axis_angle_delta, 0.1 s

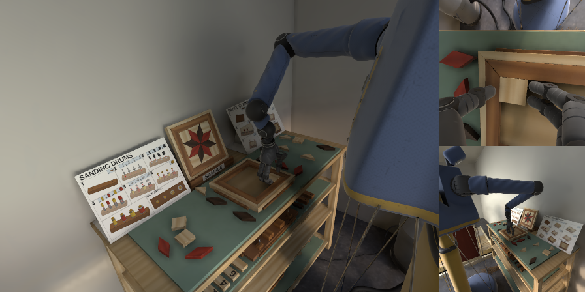R 498 -235 57, -4 -18 -98, 24 95 -18, 62, tips 0 -43 170, 15 41 171, -15 42 171. Camera 132 752 773, 49 -74 -46, -86 -51 -10

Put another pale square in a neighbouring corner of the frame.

position: 0.0 -1.5 2.0; rotation: 0.07 0.17 0.98 0.5; gripper: 6.3; thumb: 0.0 -0.1 0.0; index: 0.0 0.1 0.1; middle: 0.0 0.1 0.1
